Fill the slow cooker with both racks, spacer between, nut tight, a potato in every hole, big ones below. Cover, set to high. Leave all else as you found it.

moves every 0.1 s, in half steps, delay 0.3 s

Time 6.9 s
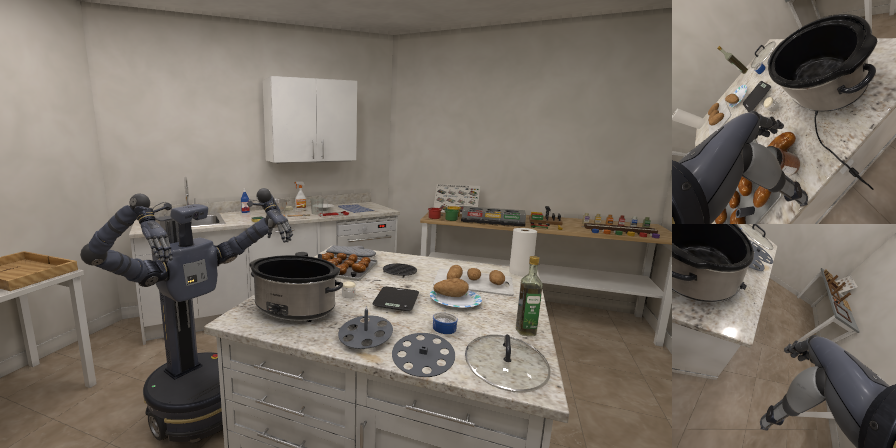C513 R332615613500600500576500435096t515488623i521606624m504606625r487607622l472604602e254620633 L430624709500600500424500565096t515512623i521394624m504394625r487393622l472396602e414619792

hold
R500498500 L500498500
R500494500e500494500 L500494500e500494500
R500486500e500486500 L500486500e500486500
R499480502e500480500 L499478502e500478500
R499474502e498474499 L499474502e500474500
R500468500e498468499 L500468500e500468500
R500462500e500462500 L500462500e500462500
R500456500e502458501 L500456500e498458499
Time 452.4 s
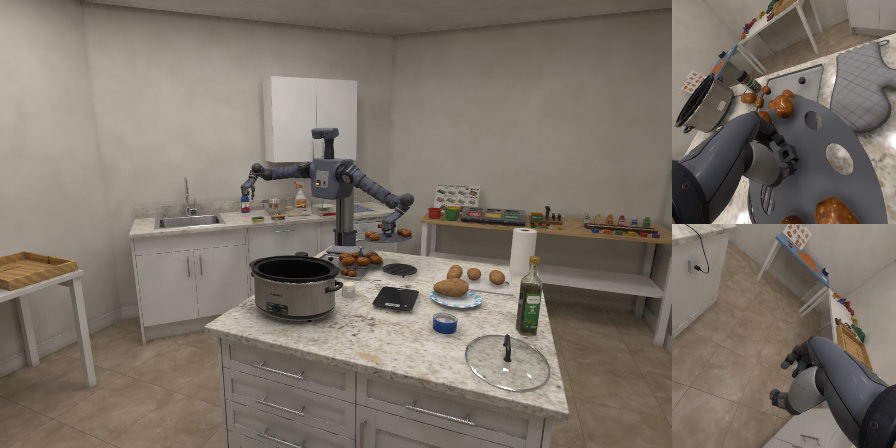C513 R356608907500600500450500413022t515521624i515573626m507543574r490540566l479539559e371578999 L573639782501600501596499527009t516471624i515439626m506455563r490457556l478459551e590605862

L435496476
L436496475499504502500
L436496475499504502500
L436496475499504502500
L437496477500506500500e486482469
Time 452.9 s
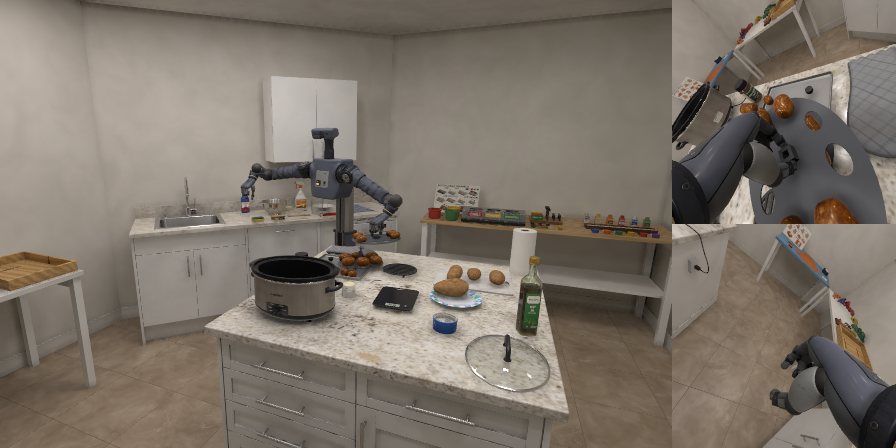C513 R356608907500600501450500413022t515521624i515573626m507543574r490540566l479539559e371578999 L555639775500600501597499523009t516471624i515439626m506455563r490457556l478459551e586604854

L441496478
L449500480497504501500
L468506488
L486512496
L497510501
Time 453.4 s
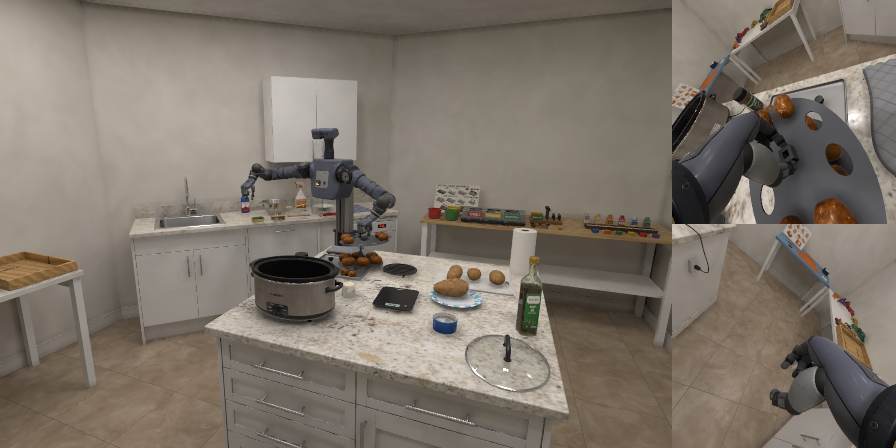C513 R356608907500600501450500413022t515521624i515573626m507543574r490540566l479539559e371578999 L539640768501600501598499519009t516471624i515439626m506455563r490457556l478459551e582600845

L499500502
L499494502500500500500
hold
hold
hold
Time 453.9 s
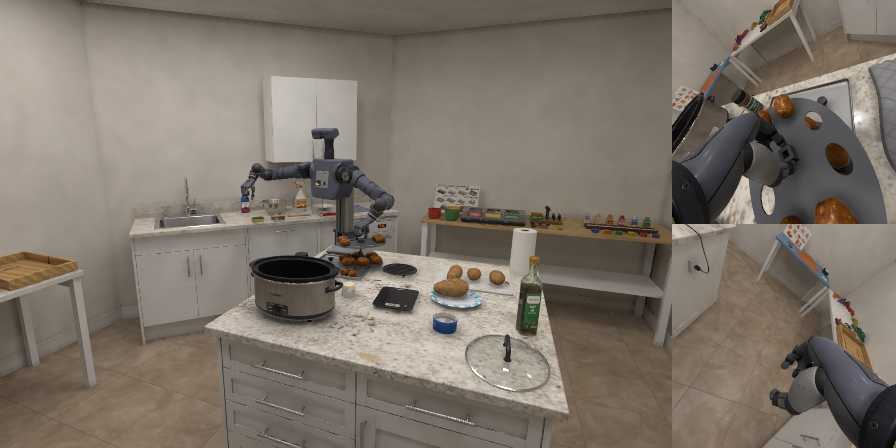C513 R356608907500600501450500413022t515521624i515573626m507543574r490540566l479539559e371578999 L535642766500600500598500518009t516471624i515439626m506455563r490457556l478459551e579601843

hold
L501498503
L499502502499500502500
L499504502501500503500
L499506502500502504500
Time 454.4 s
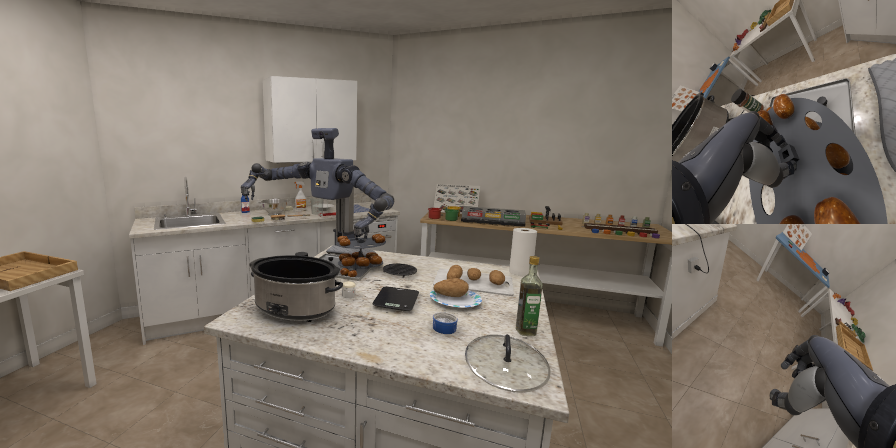C513 R356608907500600501450500413022t515521624i515573626m507543574r490540566l479539559e371578999 L535642766500600500598500518009t516471624i515439626m506455563r490457556l478459551e579601843

L499506502500502504500
L502506501
L502506501
L501506503
L499504502
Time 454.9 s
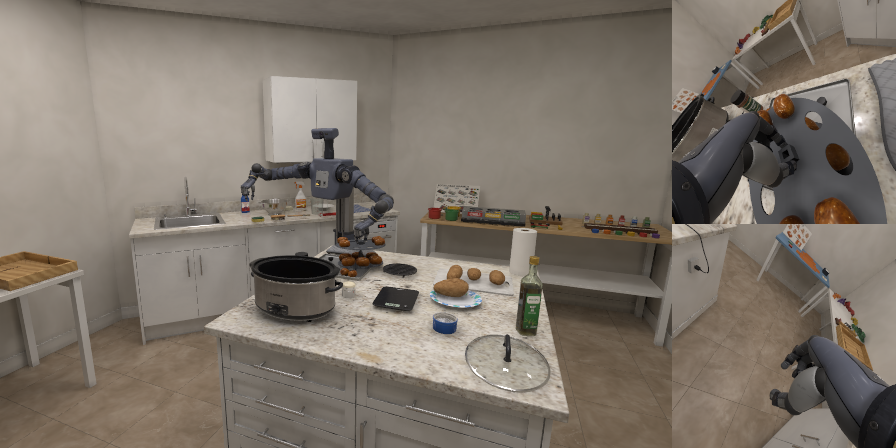C513 R356608907500600501450500413022t515521624i515573626m507543574r490540566l479539559e371578999 L535645766497600500599503517009t516471624i515439626m506455563r490457556l478459551e579603843

L499504502
L499506502
L499506502
L499506502
L499506502
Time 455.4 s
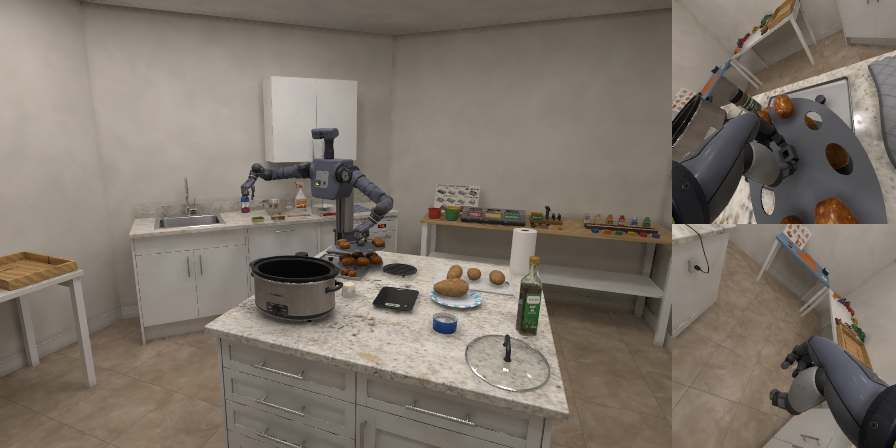C513 R356608907500600501450500413022t515521624i515573626m507543574r490540566l479539559e371578999 L535648766497600501599503517009t516471624i515439626m506455563r490457556l478459551e578604843

L501504503
L502504501
L500506500
L499506502
L499504502
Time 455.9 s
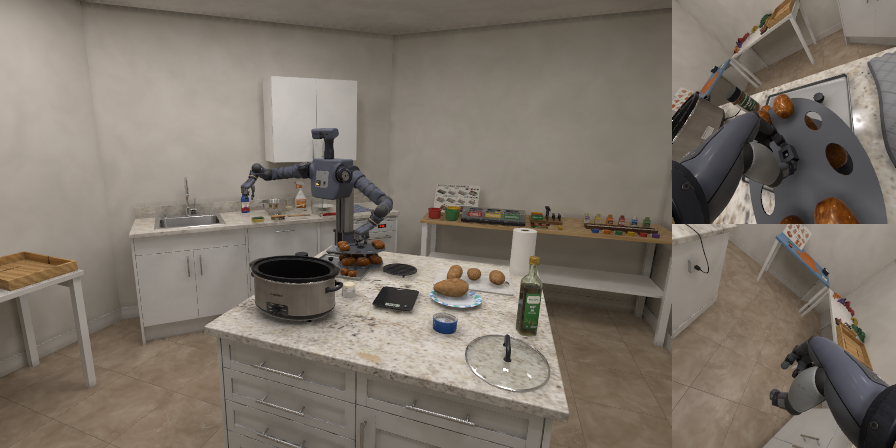C513 R356608907500600501450500413022t515521624i515573626m507543574r490540566l479539559e371578999 L535650767497600500599503517009t516471624i515439626m506455563r490457556l478459551e577605844

L499504502
L499506502
L501506503
L501506503
hold
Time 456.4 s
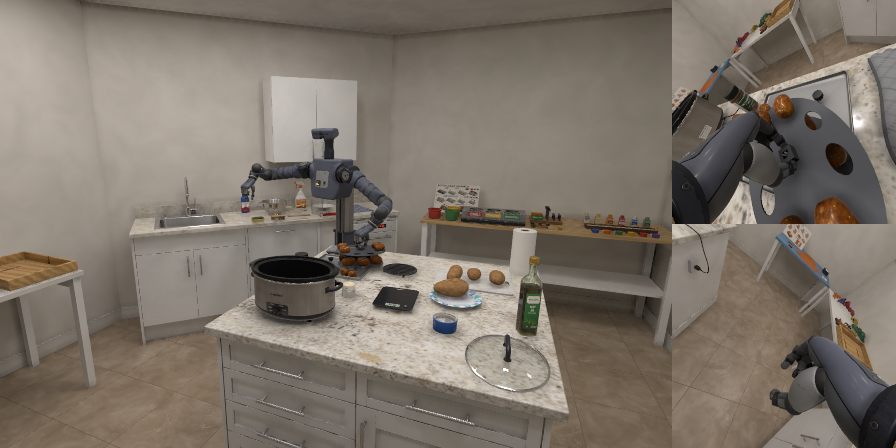C513 R356608907500600501450500413022t515521624i515573626m507543574r490540566l479539559e371578999 L535653766497600500599503517009t516471624i515439626m506455563r490457556l478459551e577606844

hold
L500500500
L500500500
hold
L500496500
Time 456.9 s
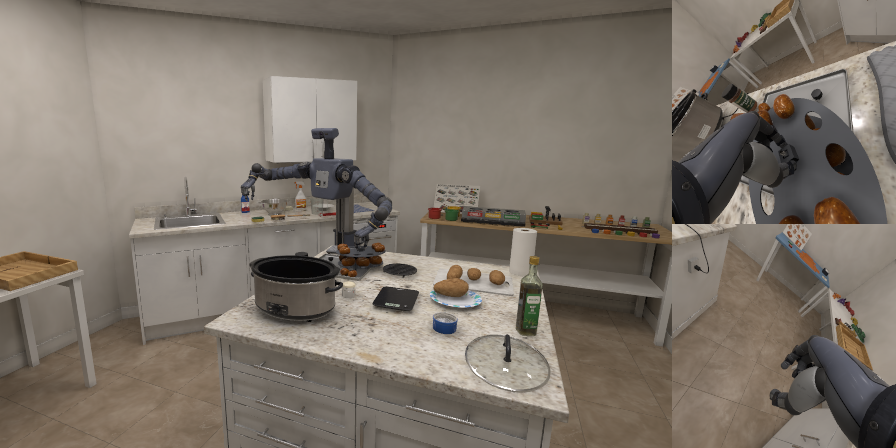C513 R356608907500600500450500413022t515521624i515573626m507543574r490540566l479539559e371578999 L535654767497600500599503517009t516471624i515439626m506455563r490457556l478459551e576606844

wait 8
L499498502t501481494i503519493
Lt500498500i500502500
Lt500501500i500499500
Lt500502500i500498500
Lt500503499i500497499
Lt500506499i500492499m500500502r500501502l500501501
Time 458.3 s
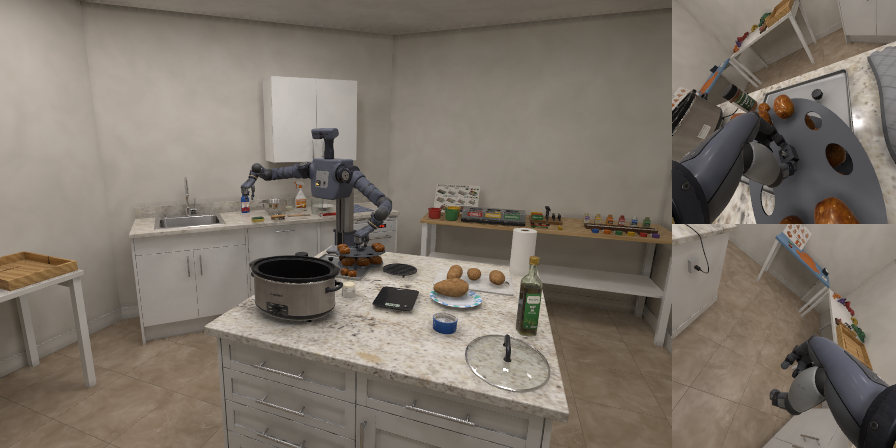C513 R356608907500600500450500413022t515521624i515573626m507543574r490540566l479539559e371578999 L535654767497600500599503517011t516472624i515438626m506455563r490457556l478459551e576606844

Lt500508500i500491500m500502504r500502504l500501503
Lt500504500i500493500m500503506r500504505l500501503
Lm500501508r500502506l501501505
hold
L500494500t500502501i500497500m500499505l500500503
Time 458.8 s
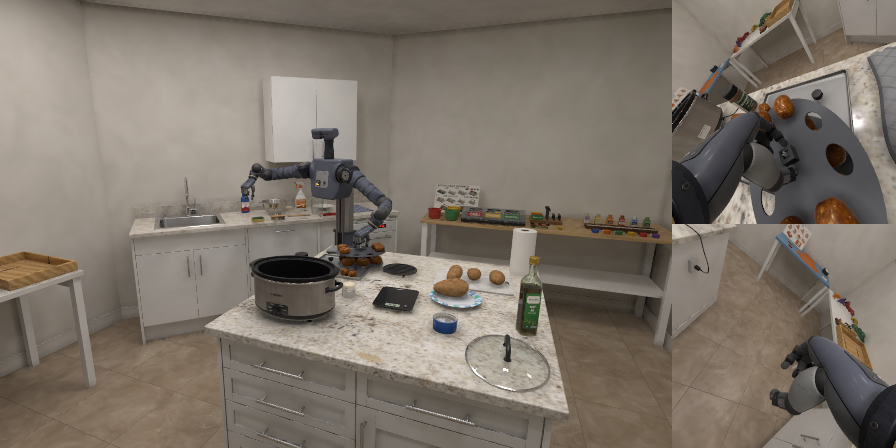C513 R356608907500600500450500413022t515521624i515573626m507543574r490540566l479539559e371578999 L535654767497600500599503517022t516480624i515429626m506456566r490458558l478459553e576606844

L502476501r500500502l500500502
L502454501t500507500i500492500r500500502l500500502
L500432500t500506500r500500502
L500426500t500506500i500494500r500500502
L500440500t500505500i500495500l500500501
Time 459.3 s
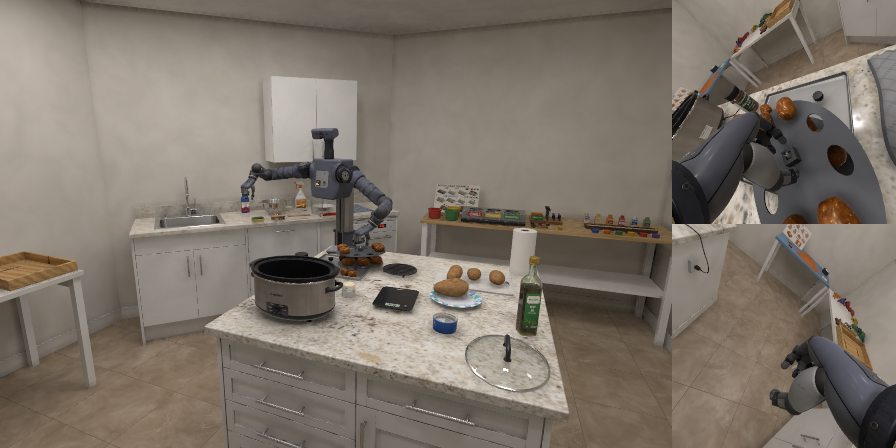C513 R356608907500600500450500413022t515521624i515573626m507543574r490540566l479539559e371578999 L535651767497600500599503517026t515482625i515425625m506457574r490460564l478460558e577606844

L500464500
L500484500
L500496500l501501500
Lt500501500
hold
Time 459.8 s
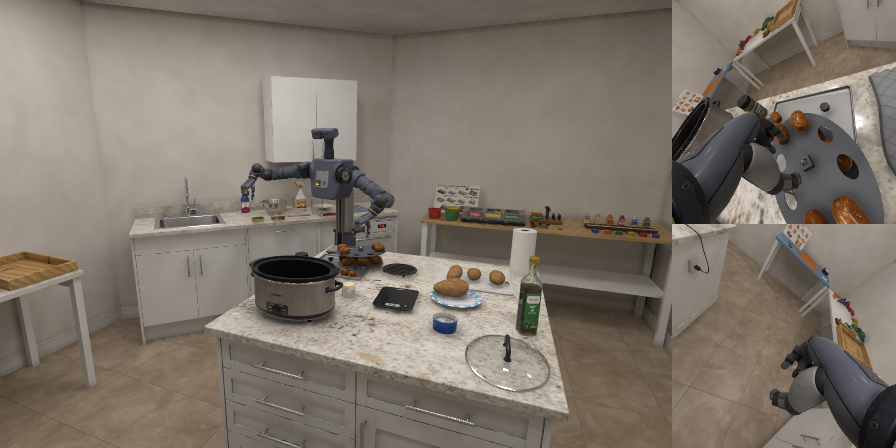C513 R356608907500600500450500413022t515521624i515573626m507543574r490540566l479539559e371578999 L535636767497600500599503517038t515490624i515416625m506457574r490460566l478460559e579600842

Li500499500m500500501
Lt500504501i501494501m499499510
Lt500512501i504487501m499493530
Lt500518499i506482499m499466546
Lt500517498i506488499m501445540
Li504492498m501450522
Li503496499m501469504
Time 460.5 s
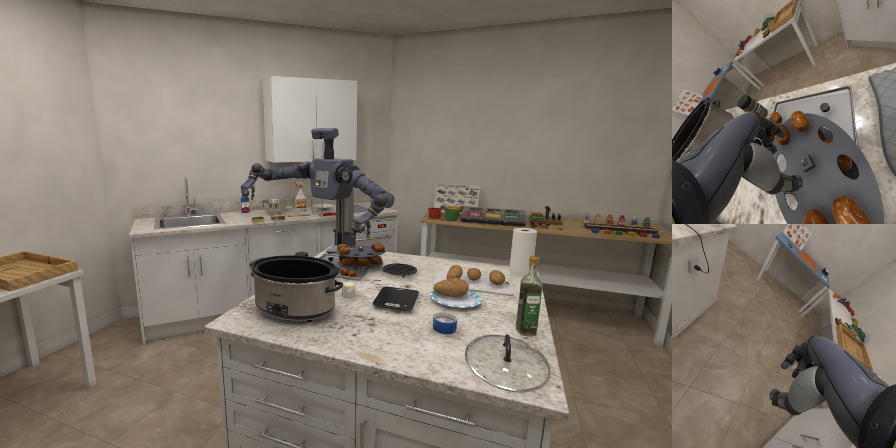C513 R356608907500600500450500413022t515521624i515573626m507543574r490540566l479539559e371578999 L535636767497600500599503517047t515495625i516409626m505456586r490460566l479461559e579600842

Lm500485499
hold
L496492502
L490478506
L470472515500498500500t500496501i500505501m500506500
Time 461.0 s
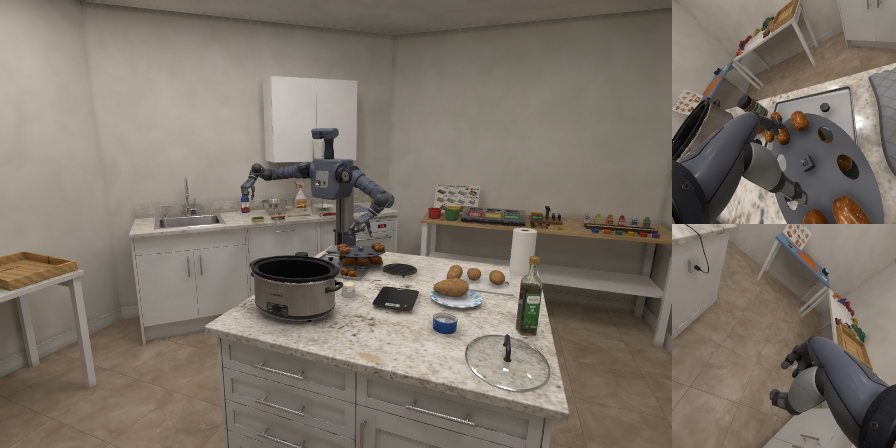C513 R356608907500600500450500413022t515521624i515573626m507543574r490540566l479539559e371578999 L535636767497600500599503517096t515512623i523395625m506398625r490460566l479461559e579600842

L436484530501496498500
L413496542499494497500t500489501i500511501m500513500
L403500548t500486500i500513500m500513500e499510506
L401504547500496500500t500488500i500512500m500513500
L404512546500494500500t500489500i500511500m500512501
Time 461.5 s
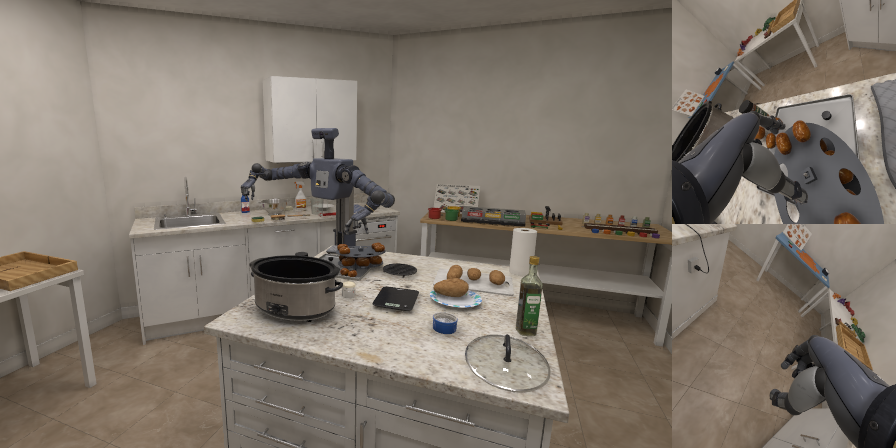C513 R356608907500600500450500413022t515521624i515573626m507543574r490540566l479539559e371578999 L528632770498600501598502518096t515509624i524398625m506399625r490460566l479461559e580600843

L413530542500496500500t500486500i500512500m500512500
L429558535500496500500t500486500i500512500m500512500
L449582524t500489500i500510500m500505500
L471594513t500497500i500505500m500505500
L487588506t500498500i500503500
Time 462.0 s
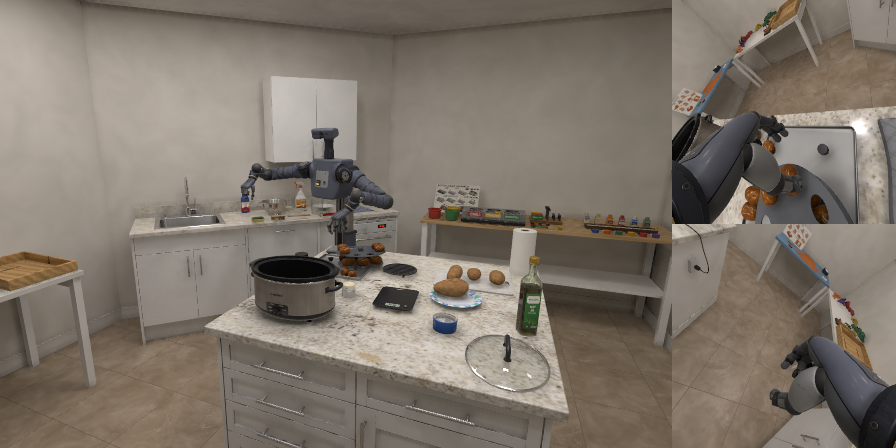C513 R356608907500600500450500413022t515521624i515573626m507543574r490540566l479539559e371578999 L502635783500600500597500523059t515491624i524416626m506418625r490460566l479461559e578603843

L494566503i500502500
L496540502t500489498i500507499m500505499r500499498l500499498
L499516502t500498500i500502500m500501500r500499500l500499500
Lt500501500i500499500l500500501
Lm500498501r500500501
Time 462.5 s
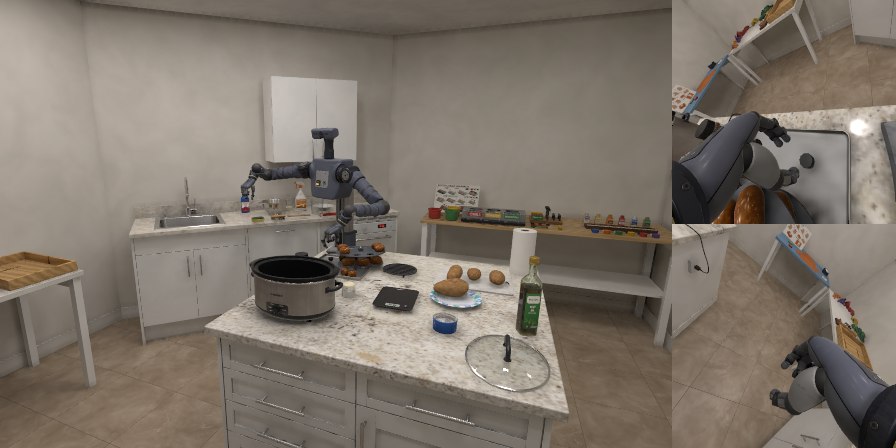C513 R356608907500600500450500413022t515521624i515573626m507543574r490540566l479539559e371578999 L494657786500600500597500524040t515481624i524426626m506426625r490460566l479461559e573613846

hold
L500508500t499500500
L500524500t500499500
L499542502i500501500m500501500
L499554502501498498500
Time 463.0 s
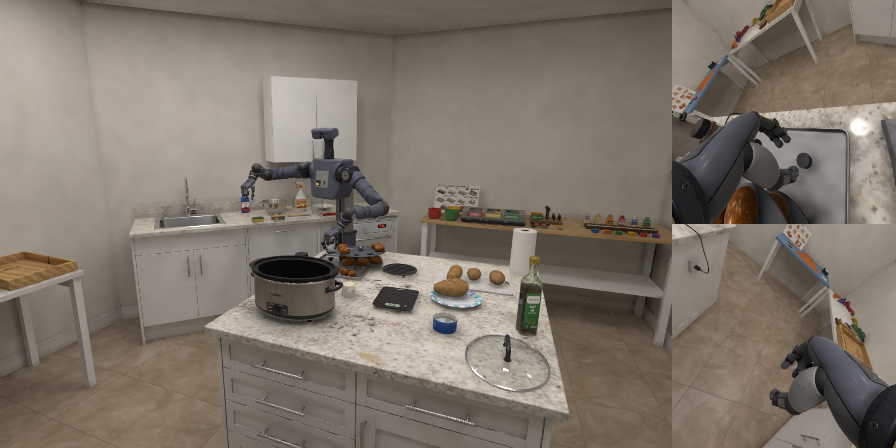C513 R356608907500600500450500413022t515521624i515573626m507543574r490540566l479539559e371578999 L494659787500600500597500524038t515480624i524427625m506427626r490459566l479461560e573614847

L500554500
L500544500
L502528501
L502512501
hold
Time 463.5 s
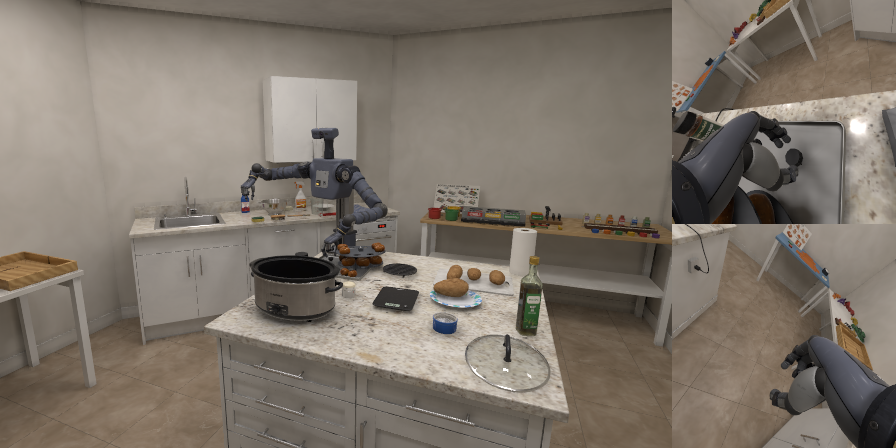C513 R356608907500600500450500413022t515521624i515573626m507543574r490540566l479539559e371578999 L494670787500600501597499525036t515479624i524428625m506428626r490459566l479461560e570618849

L500500500
Lt500496500i500505500m500506500
hold
Lt500496500i500505500m500506500
Lt500496500i500505500m500506500
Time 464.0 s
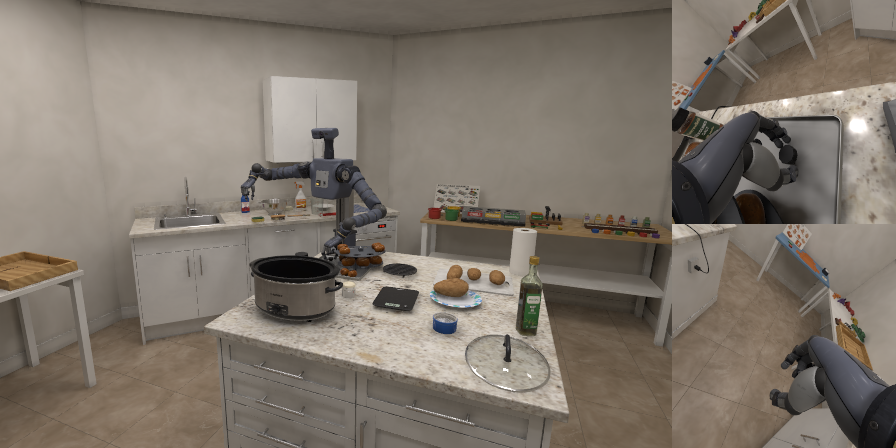C513 R356608907500600500450500413022t515521624i515573626m507543574r490540566l479539559e371578999 L494674787500600500597500525036t515479624i524428625m506428626r490459566l479461560e569619849

Li500505500m500506500
Lt500501500i500505500m500501499
Lt500499500i500501500m500502499
Lt500492498i500502499m500504498r500500499l500500499
Lt501486497i499504498m500507498r500500497l500500497
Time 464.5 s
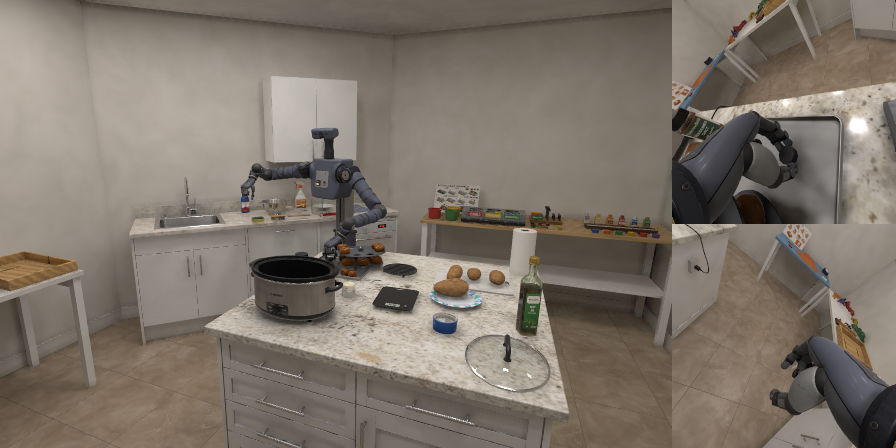C513 R356608907500600500450500413022t515521624i515573626m507543574r490540566l479539559e371578999 L494674787500600500597500525024t515475624i524436626m506436626r490459566l479461560e569619849

Lm500506498l501500497
L500492500i499505499r500500497
L500478500m500507498r500500497l501499497
L500460500
L500444500i499506498m500507497r500500497
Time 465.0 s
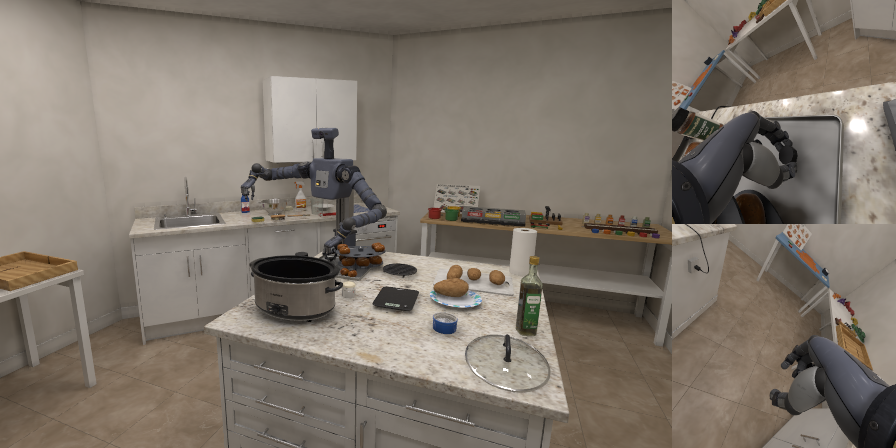C513 R356608907500600500450500413022t515521624i515573626m507543574r490540566l479539559e371578999 L494674787500600501597500525022t515474624i524436625m506437625r490460564l479461557e569619849

L499442502t501487497r500500497l500500498
L499452502l500500498
L500470500r500499497l500500498
Lm499507497l500499498
Lt501486496
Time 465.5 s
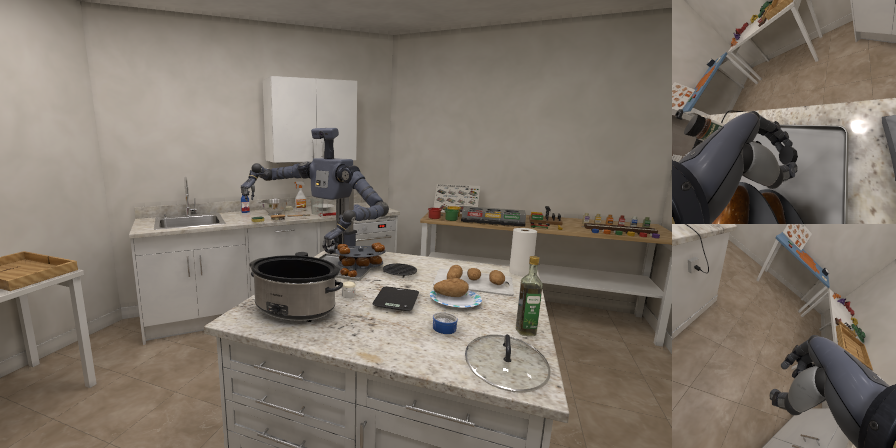C513 R356608907500600500450500413022t515521624i515573626m507543574r490540566l479539559e371578999 L494662787500600500597500525022t516474624i523437625m506437625r490460559l479460554e572615847

L500500500r499499499
Lr499499499l500499499
Le495510504
Le483530513
Le470544520
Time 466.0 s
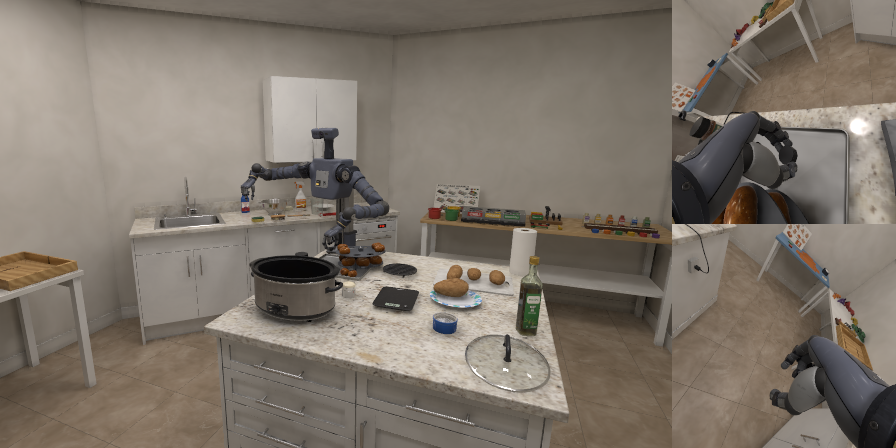C513 R356608907500600500450500413022t515521624i515573626m507543574r490540566l479539559e371578999 L494659787500600501597500525022t516474624i523437625m506437625r490458557l479459551e573613847

Le465548521
Le464542518
hold
hold
Lt499486496r500499499
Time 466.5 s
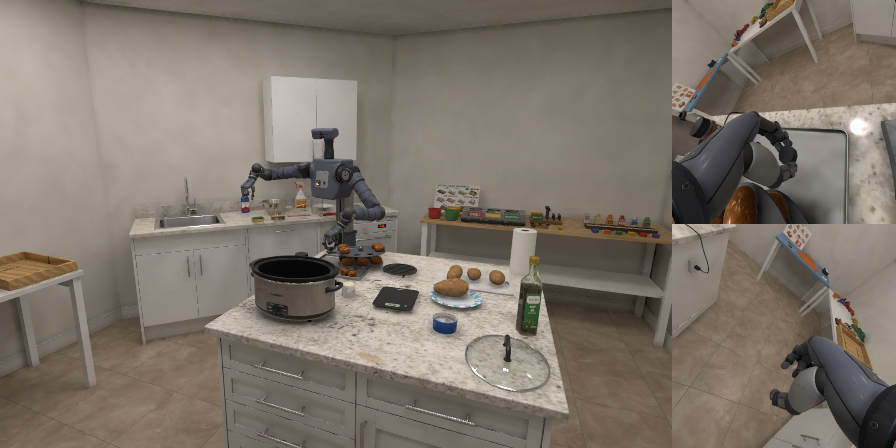C513 R356608907500600500450500413022t515521624i515573626m507543574r490540566l479539559e371578999 L494659787500600501597500525022t516473624i523437625m506437625r490458556l478458551e567622850

hold
hold
L503482499498498499500
L506462497498494499500e504496498
L512440495500490500500
